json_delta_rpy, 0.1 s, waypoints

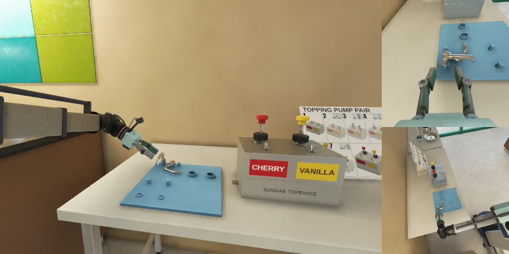R 227 732 845, 83 5 -56, 4 -100 -3, 42. Base. Camera 507 38 1100, -16 97 -19, 99 16 1

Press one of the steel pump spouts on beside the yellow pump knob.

{"arm": {"position": {"x": 0.5, "y": -0.2, "z": -0.4}, "rotation": {"roll": -0.3, "pitch": 0.0, "yaw": 0.2}}, "base": {"forward": 0.2, "left": 0.0, "turn_left": 0.0}}
